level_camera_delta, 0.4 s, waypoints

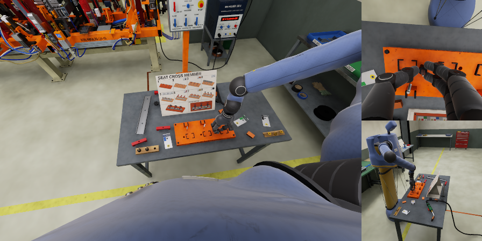R 256 773 405, 0 100 -1, -99 0 -15, 10, tips 0 -17 176, 15 14 177, -15 16 178. Base. Head -8 58. Camera 844, 0 85 52, 100 0 0

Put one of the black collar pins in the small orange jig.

R500501499501500500490t500507497i500496498m500494498
